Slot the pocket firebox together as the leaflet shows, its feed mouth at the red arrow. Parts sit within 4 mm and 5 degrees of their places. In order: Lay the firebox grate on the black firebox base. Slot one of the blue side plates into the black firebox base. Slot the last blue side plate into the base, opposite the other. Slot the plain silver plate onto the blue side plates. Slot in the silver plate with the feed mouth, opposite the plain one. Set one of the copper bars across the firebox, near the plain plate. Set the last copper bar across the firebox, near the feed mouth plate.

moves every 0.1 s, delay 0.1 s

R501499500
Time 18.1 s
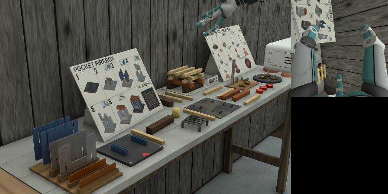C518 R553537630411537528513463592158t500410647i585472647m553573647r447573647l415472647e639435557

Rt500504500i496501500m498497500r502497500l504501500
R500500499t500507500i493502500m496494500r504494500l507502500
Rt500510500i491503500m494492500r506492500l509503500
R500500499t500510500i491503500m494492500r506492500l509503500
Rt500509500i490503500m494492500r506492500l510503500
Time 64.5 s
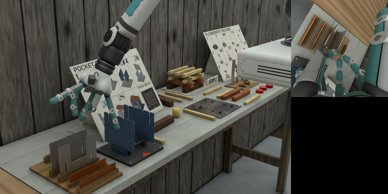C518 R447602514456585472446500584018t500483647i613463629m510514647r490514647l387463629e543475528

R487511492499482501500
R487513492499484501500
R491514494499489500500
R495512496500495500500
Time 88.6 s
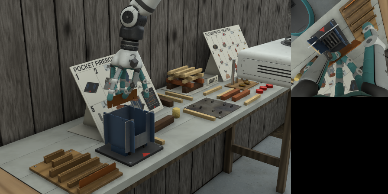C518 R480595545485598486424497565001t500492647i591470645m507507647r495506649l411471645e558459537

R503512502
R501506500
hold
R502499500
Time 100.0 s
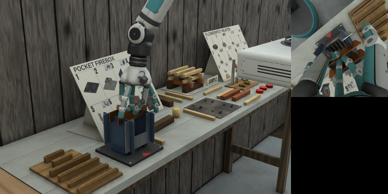C518 R487607540489598486424501565004t500491647i589471645m507508648r493508648l411471645e554463537

R503486500m499499499r501499499
R505474499t500497499m501502499r499502499
R509464499t500493500i508498496m503505499r497505499l492497496
R515458497t500491501i515495491m504507500r495507500l487496493
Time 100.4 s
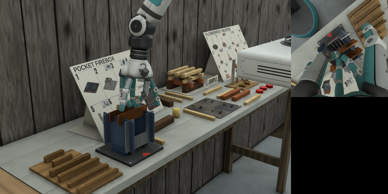C518 R489597540488598486424500565009t500488646i590470644m508510647r492510647l410470644e561456535

R522457496t500490501i516495490m505509500r494509500l487496492
R525461496t500489500i515495490m506509500r494509500l487496491
R526468496t500489500i510497492m507510500r494510500l489497492
R521478496t500489500i507498494m507510500r493510500l490497493
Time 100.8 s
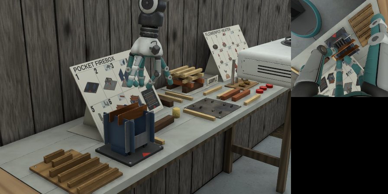C518 R498582538488598486424500565030t500476647i607465634m513518646r486518646l395466636e572447533

R514487498t500491500m506508500r494508500
R506494499
Rr498503500l499500499
Rl498499498
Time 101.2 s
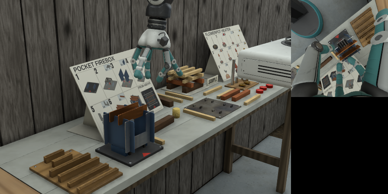C518 R502577537488598486424500565052t500466647i612464630m520528646r480527646l389464631e580443531

hold
hold
R502499500
hold
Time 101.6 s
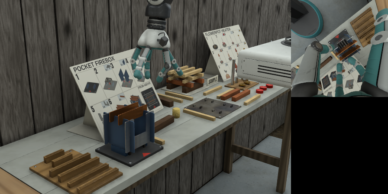C518 R502577537488598486424501565053t500466647i612464630m520528647r479528646l387463629e580443531

hold
hold
hold
hold
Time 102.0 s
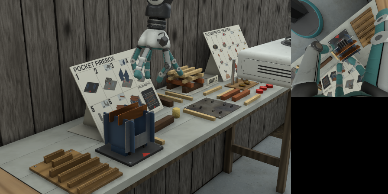C518 R502577537488598486424501565053t500466647i612464630m520528647r479528646l387463629e580443531

hold
hold
hold
hold
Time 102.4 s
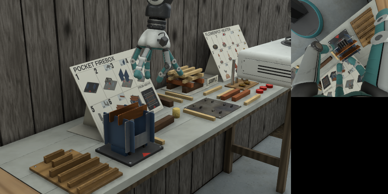C518 R502577537488598486424501565053t500466647i612464630m520528647r479528646l387463629e580443531

done
